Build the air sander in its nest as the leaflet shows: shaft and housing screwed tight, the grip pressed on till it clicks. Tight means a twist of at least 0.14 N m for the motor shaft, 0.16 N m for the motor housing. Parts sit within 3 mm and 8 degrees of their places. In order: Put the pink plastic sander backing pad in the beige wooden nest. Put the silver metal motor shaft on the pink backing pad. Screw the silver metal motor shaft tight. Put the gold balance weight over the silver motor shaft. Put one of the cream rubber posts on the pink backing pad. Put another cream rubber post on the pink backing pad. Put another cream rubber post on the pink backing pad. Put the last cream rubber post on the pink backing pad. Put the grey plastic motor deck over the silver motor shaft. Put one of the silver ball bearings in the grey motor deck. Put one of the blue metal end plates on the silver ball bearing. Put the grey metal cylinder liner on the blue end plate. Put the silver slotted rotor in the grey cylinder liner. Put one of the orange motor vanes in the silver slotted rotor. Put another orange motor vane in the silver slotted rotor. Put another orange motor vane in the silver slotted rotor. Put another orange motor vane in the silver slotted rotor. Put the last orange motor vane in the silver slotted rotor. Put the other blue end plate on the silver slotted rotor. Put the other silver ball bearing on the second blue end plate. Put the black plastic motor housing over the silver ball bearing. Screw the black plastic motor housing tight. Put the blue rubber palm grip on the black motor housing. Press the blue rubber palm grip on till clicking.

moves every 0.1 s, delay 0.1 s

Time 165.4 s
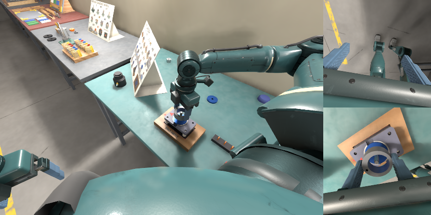C548 R523606333500600500550499413057e597543324 L425598265500600500586500551110e376532208 E470548

hold
hold
hold
R500499499
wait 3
R500508500
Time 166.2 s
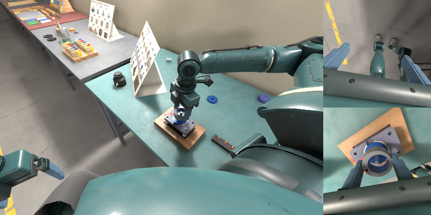C548 R523606333500600500550500413057e597543324 L425598265500600500586500551110e376532208 E470548

R500515499
R500517499
R500512499
R500507499
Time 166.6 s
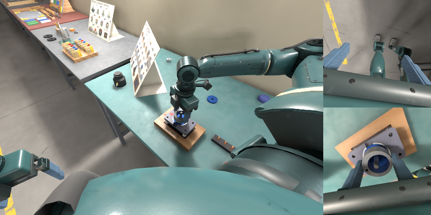C548 R523611333500600500550500413057e596544325 L425598265500600500586500551110e376532208 E470548

hold
hold
R500500500500500500510
hold
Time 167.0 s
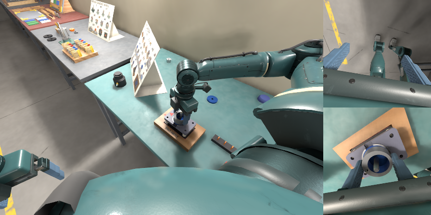C548 R523613333500600500550500413057e596545325 L425598265500600500586500551110e376532209 E470548

hold
R500500500
R500498500
R500487500
R501475501500500500485
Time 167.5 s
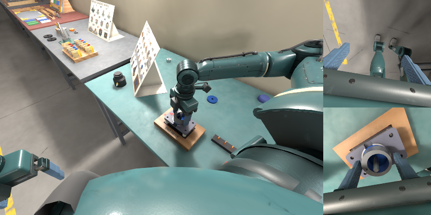C548 R523613333500600500550500413067e596545325 L425598265500600500586500551110e376532209 E470548

R509476504500504500500
R520485508500509500500
R534493513500515500500
R544496516500519500500
